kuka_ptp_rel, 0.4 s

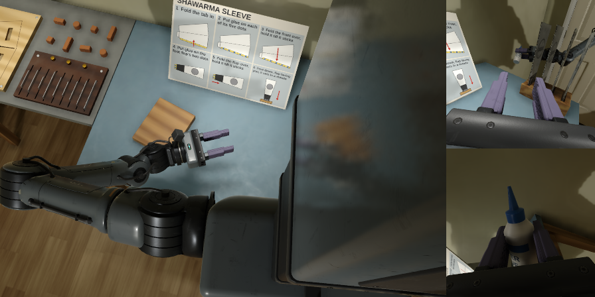R joints 3 57 -55 105 44 -14 -79, 514 -320 889, 98 7 -18, -11 -58 -80, 39. L joints 41 76 -101 119 23 34 -134, 340 154 975, 34 -94 -2, -94 -34 0, 40. Torso joints 456. Base. Camera -98 121 2091, 35 4 -94, 9 -100 0

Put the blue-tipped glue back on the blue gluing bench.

R: PTP_REL {A1 9.38, A2 -4.22, A3 -6.62, A4 -13.80, A5 -8.34, A6 25.94, A7 -12.02}
R: GRIP(1.0)
